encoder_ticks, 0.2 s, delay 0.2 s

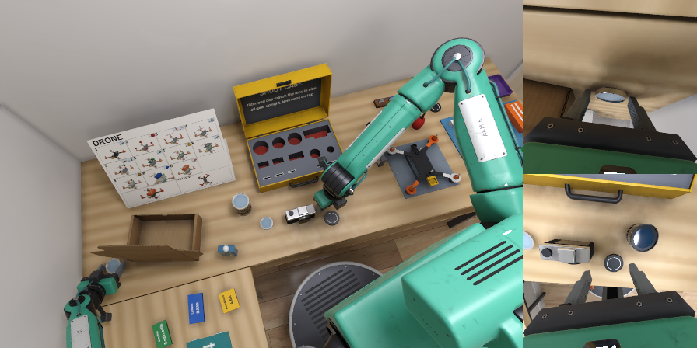R joints 107 21 -123 126 -93 59 -79, 400 -60 110, 0 0 -100, 0 -100 0, 67. L joints 83 75 -124 64 -11 30 -87, 609 680 17, 64 -27 -72, 39 92 0, 66. Torso joints 652. Base. Camera 189 226 1097, 39 -14 -91, -49 -87 -8
3261,2284,646,3477,993,2723,1150,67,2993,2897,640,2775,1920,2394,1062,66,652,0,0,2048

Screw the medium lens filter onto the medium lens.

3261,2284,646,3477,993,2723,1150,67,2997,2898,636,2779,1913,2389,1066,42,652,0,0,2048
